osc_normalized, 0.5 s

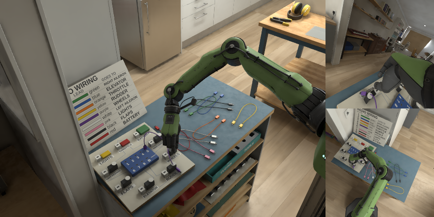R 463 -408 1026, 7 30 -95, 66 70 27, 8, tips 15 30 124, 15 63 125, 6 44 74, -10 40 66. Base. Camera 824 313 1941, -30 -69 -66, -90 44 -4

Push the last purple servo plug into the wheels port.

[-0.002, 0.002, -0.271, 0.000, 0.000, 0.000, 0.82, 0.000, 0.000, 0.000, 0.000, 0.000, 0.000, 0.000, 0.000, 0.000, 0.000, 0.000, 0.000, 0.000, 0.000, 0.000]
